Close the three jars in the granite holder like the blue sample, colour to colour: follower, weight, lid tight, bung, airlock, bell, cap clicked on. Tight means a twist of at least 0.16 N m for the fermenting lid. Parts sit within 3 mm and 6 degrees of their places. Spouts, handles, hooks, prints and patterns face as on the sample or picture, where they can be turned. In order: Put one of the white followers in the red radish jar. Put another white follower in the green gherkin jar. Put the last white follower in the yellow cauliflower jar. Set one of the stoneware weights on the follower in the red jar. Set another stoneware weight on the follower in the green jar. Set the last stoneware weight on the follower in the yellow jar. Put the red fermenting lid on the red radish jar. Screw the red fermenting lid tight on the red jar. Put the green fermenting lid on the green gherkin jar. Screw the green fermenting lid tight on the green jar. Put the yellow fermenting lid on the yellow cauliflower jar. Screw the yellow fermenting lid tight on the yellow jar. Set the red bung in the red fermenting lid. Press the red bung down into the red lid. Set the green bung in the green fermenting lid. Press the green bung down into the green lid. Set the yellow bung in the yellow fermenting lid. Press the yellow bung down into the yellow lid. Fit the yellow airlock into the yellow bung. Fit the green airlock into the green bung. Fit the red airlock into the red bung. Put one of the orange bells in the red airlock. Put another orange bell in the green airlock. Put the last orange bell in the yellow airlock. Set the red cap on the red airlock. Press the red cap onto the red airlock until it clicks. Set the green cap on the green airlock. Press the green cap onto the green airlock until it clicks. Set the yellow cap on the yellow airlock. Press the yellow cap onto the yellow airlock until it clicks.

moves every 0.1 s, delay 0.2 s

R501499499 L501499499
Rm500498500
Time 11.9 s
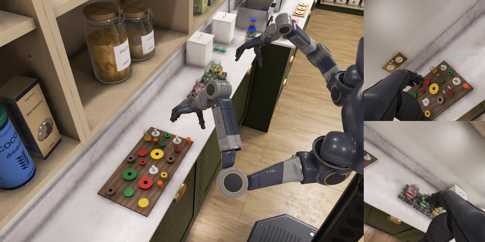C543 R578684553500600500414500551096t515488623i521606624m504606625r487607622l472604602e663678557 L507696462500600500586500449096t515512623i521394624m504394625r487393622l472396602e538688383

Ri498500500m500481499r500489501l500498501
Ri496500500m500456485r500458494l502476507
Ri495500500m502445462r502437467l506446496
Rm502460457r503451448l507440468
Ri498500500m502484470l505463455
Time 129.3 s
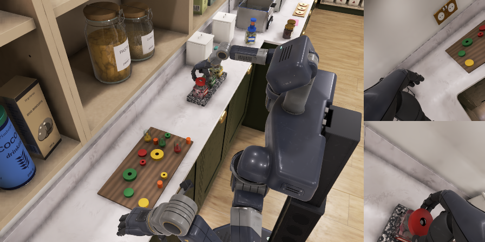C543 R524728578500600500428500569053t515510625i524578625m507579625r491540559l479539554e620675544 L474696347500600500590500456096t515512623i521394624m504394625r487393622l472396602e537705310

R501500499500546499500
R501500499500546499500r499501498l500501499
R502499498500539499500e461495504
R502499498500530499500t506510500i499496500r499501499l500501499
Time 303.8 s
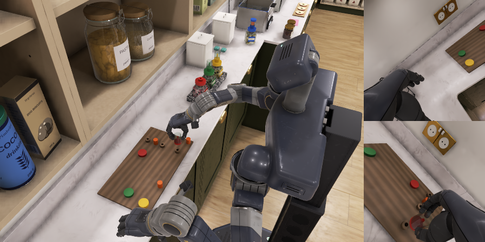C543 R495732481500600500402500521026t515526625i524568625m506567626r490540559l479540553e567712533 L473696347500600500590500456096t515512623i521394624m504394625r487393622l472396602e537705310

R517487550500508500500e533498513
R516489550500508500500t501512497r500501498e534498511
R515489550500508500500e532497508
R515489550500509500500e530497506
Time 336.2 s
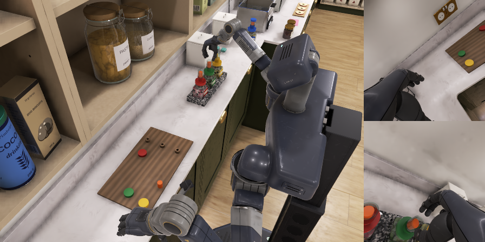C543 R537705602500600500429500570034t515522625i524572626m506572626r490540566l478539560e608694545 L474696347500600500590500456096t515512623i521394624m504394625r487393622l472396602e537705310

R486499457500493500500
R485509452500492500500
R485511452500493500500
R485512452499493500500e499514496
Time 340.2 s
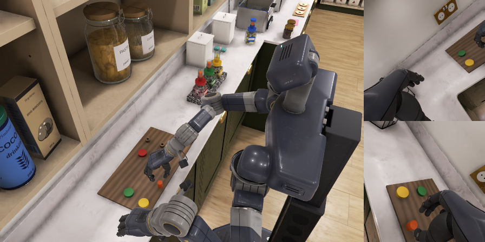C543 R476740428500600500401500484033t515522625i524571626m506572626r490540566l478539560e534707502 L474696347500600500590500456096t515512623i521394624m504394625r487393622l472396602e537705310

R502507501
R502514502
R502520502
R502520501
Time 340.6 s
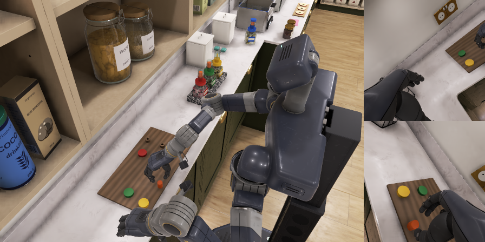C543 R476744428500600500401500484033t515522625i524571626m506572626r490540566l478539560e535709503 L474696347500600500590500456096t515512623i521394624m504394625r487393622l472396602e537705310

R502514500
R501508501t500506500i500493500m500495500
R501503501
Rt500506500i499492500m500494500
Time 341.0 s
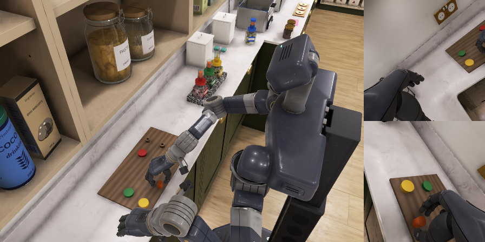C543 R476751428500600500401500484028t515525625i524567626m506569626r490540566l478539560e537713503 L474696347500600500590500456096t515512623i521394624m504394625r487393622l472396602e537705310

Rt500506500i499492500m500494500
Rt500505500i500493500m500494500
Rt500501500i500497499m500494500
Rm500494499
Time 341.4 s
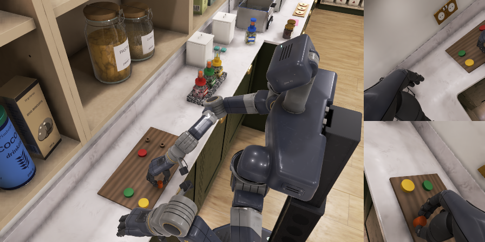C543 R476751428500600500401500484016t515530625i524560627m506562626r490540566l478539560e537713503 L474696347500600500590500456096t515512623i521394624m504394625r487393622l472396602e537705310

Rt500505498i499495498m500499499
Rt501511497i499493499m500499499r500500499l501500499
Rt501514497i499493499m500498499r500500497l501500497
Rt501512497i499493498m500496498
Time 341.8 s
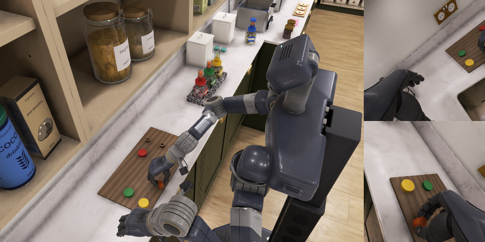C543 R476751428500600500401500484015t515530625i524559626m506561625r490540566l478539560e537713503 L474696347500600500590500456096t515512623i521394624m504394625r487393622l472396602e537705310

Rr500500497l501501497
Ri498492497m500495498r500500497l501501497
R502499501t502511497
Rr500500497l500500498
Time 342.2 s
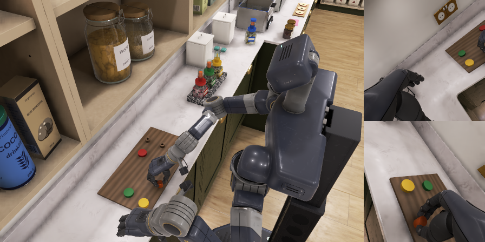C543 R476751428500600500401500484014t514531625i524559626m506561625r490540562l479540556e537713503 L474696347500600500590500456096t515512623i521394624m504394625r487393622l472396602e537705310

Rt503512497i499493498l500500498
Rr500501497l500500498
R501499501l500501498
R501498501t502513497i498492498r500501498
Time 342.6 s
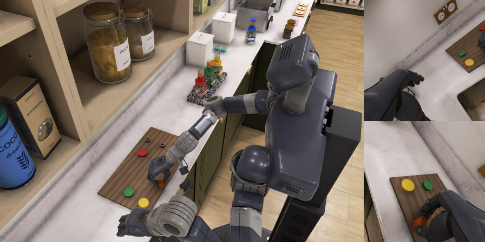C543 R476751428500600500401500484014t515531625i525559626m506561625r490540559l479540553e537713503 L474696347500600500590500456096t515512623i521394624m504394625r487393622l472396602e537705310

R501493501r500501499l500501499e497494501
R503486502i498491497m500495498r500501499l500501499e497492503
R509481511500502500500r500501499e501494509
R517478523500504500500t502513496r500501499e508496518
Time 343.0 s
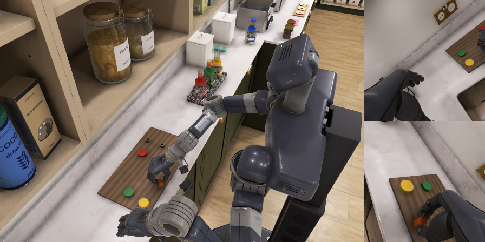C543 R476748429500600500401500484014t515531625i525559627m506561625r490541557l478541551e537711504 L474696347500600500590500456096t515512623i521394624m504394625r487393622l472396602e537705310

R524481534500506500500t503514496m499494498r499501499e516501526
R528486541500508500500r499501499e522504529
R530489544500509500500e526505530
R531489544500509499500e529504529
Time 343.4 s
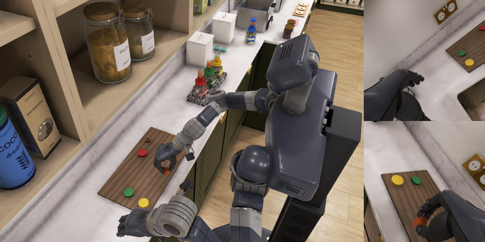C543 R487739445499600500400499494013t515531625i525558626m506560626r490542556l478542551e543711514 L474696347500600500590500456096t515512623i521394624m504394625r487393622l472396602e537705310

R531489544500508499500e532504527
R530489543500508499500e533503525
R530489544500509499500e535503523
R530489544501509500500e538502522
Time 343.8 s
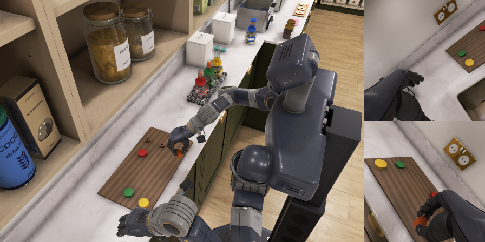C543 R499735462500600499400500506013t516531625i525558626m506560625r490543556l478542551e558713526 L474696347500600500590500456096t515512623i521394624m504394625r487393622l472396602e537705310

R530489544501509500500e541501520
R530489545500509499500e544501517
R528489545500508499500e547502513
R527489545500508499500e548501510
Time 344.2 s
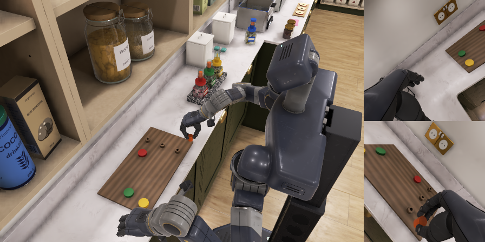C543 R513729484499600499402500521013t516531625i525558626m506560625r490543556l478542551e577714535 L474696347500600500590500456096t515512623i521394624m504394625r487393622l472396602e537705310

R526489546500508499500e547500506
R524488547501509500500e546500502
R523488548501509500500e543500498
R522489547500508500500e540500495
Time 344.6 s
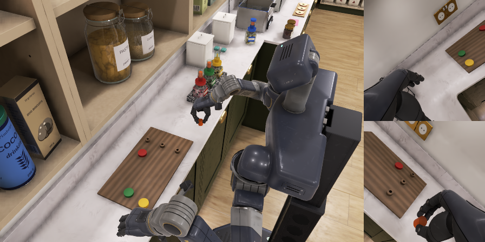C543 R523725502499600500405500532013t516531625i525558626m506560625r490543556l478542551e599715538 L474696347500600500590500456096t515512623i521394624m504394625r487393622l472396602e537705310

R520489548500508500500e535498495
R519488549500509500500e529496495
R518488549500509500500e524496495
R517489549500509499500e519494497
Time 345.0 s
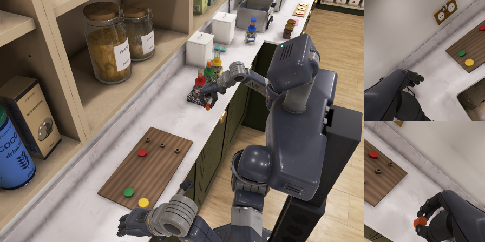C543 R532720523499600499410500544013t516531625i525558626m506560625r490543556l478542551e615715535 L474696347500600500590500456096t515512623i521394624m504394625r487393622l472396602e537705310

R515489550501508499500e515492499
R514489550501508500500t501514496e512492500
R513489550500509500500e508490503
R512488550500509500500e504489505
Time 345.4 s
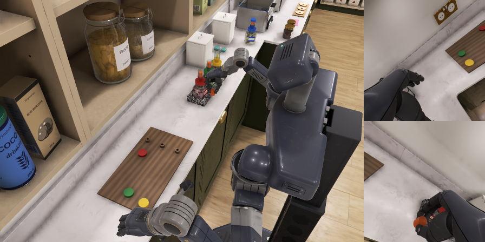C543 R538715546500600499417500556013t515531625i525558626m506560626r490543556l478542551e622712534 L474696347500600500590500456096t515512623i521394624m504394625r487393622l472396602e537705310

R510488551501508500500e502488506
R509489551501508500500e500486507
R508489551501508500500e497485508
R508489550501508500500e495485508
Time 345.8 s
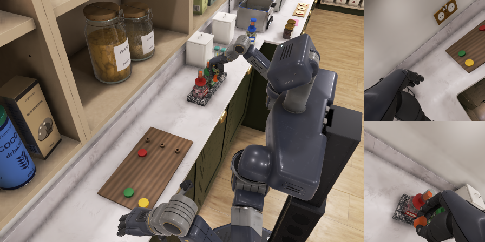C543 R543710569500600499425501566013t515531625i525558626m506560626r490543556l478542551e623706537 L474696347500600500590500456096t515512623i521394624m504394625r487393622l472396602e537705310

R508489550501508500500e492483509
R508489551501509500500e490482510
R507489551501509501500e488481510
R507489551501508501500e486479510
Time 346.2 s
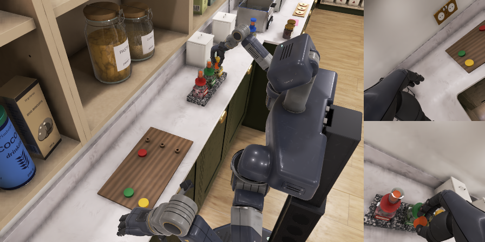C543 R546705592500600499434501575013t515531625i525558626m506560626r490543556l478542551e619698541 L474696347500600500590500456096t515512623i521394624m504394625r487393622l472396602e537705310

R507489551501508500500e482477510
R507489550501508500500e478476510
R506490546501508500500e477476508
R505493540501507500500e476477507
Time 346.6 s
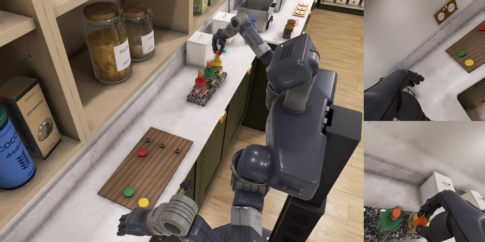C543 R549701615500600499444501583013t515531625i525558626m506560626r490543556l478542551e611688546 L474696347500600500590500456096t515512623i521394624m504394625r487393622l472396602e537705310

R504501525501504500500e485489503
R502508510e495500501
R501507502501501500500
hold
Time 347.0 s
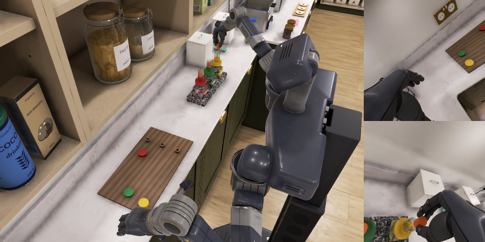C543 R551701627500600499449501586013t515531625i525558626m506560626r490543556l478542551e605682548 L474696347500600500590500456096t515512623i521394624m504394625r487393622l472396602e537705310

R501499499501500500500
Ri497491497m501494497
R500500499
R499503498
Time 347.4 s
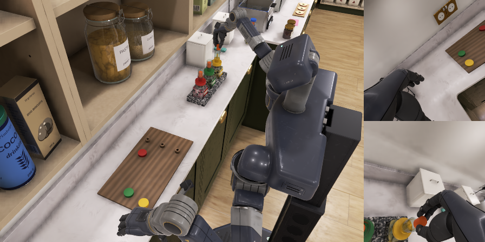C543 R551702628500600500450500586013t515531625i525558626m506560626r490543556l478542551e605682547 L474696347500600500590500456096t515512623i521394624m504394625r487393622l472396602e537705310

R498507497
R499509498
R500510499
R501511499
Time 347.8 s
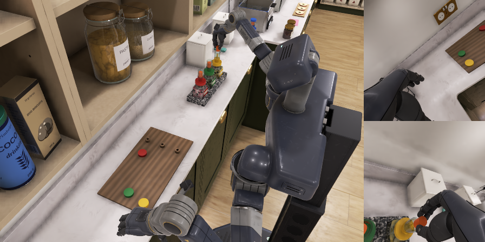C543 R550705627500600500450500586013t515531625i524559626m507560625r490543556l478542551e605685547 L474696347500600500590500456096t515512623i521394624m504394625r487393622l472396602e537705310

R501510499
R501505499
Rt502511497i499493497m499496498
Rt501504499i500498499m500499499
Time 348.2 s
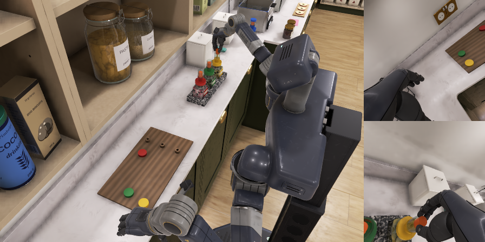C543 R550709627500600500450500586013t515531625i524559626m507560625r490543556l478542551e606687547 L474696347500600500590500456096t515512623i521394624m504394625r487393622l472396602e537705310

Rt500499500i500501500m500501500
Rt500498500i499502500m501502500
Rt500497500i499503500m500503500
Rt500496500i499504500m500504500
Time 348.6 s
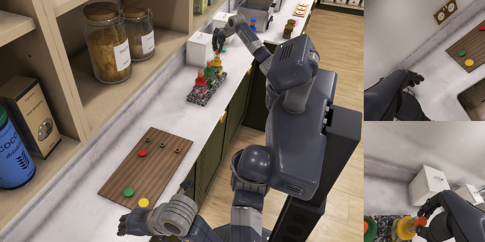C543 R550709627500600500450500586017t515529625i524560626m507562625r490543556l478542551e606687547 L474696347500600500590500456096t515512623i521394624m504394625r487393622l472396602e537705310

Rt500493499i500511499m500508500r500500503l500499504
Rt500496499i500508499m500506500r500499504l500499503
Rr500498507l501498506
Rt500501500r500499504l501499503
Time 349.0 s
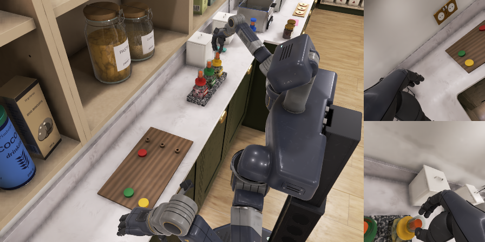C543 R550709627500600500450500586031t515523624i524569625m507569625r490542558l478541554e606687547 L474696347500600500590500456096t515512623i521394624m504394625r487393622l472396602e537705310

Rr500501503l500500503
Ri500499500r500500502l500500502
Rr500500502
hold
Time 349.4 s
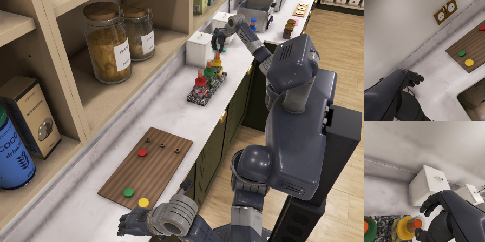C543 R550709627500600500450500586031t515524624i524570625m507570625r490542563l478540558e606687547 L474696347500600500590500456096t515512623i521394624m504394625r487393622l472396602e537705310

Rr500500501l501500501
Rr500499501
hold
R500499498r500499501
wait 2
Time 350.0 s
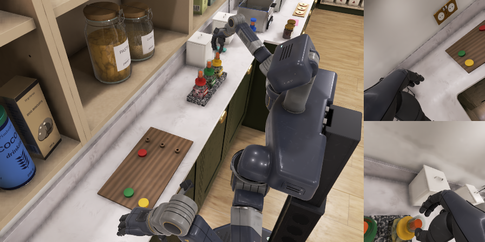C543 R550709627500600500450500586031t515524624i524569625m507570625r490540566l479539559e606687547 L474696347500600500590500456096t515512623i521394624m504394625r487393622l472396602e537705310

hold
R500495497
R497492494
R491493487
R485497479
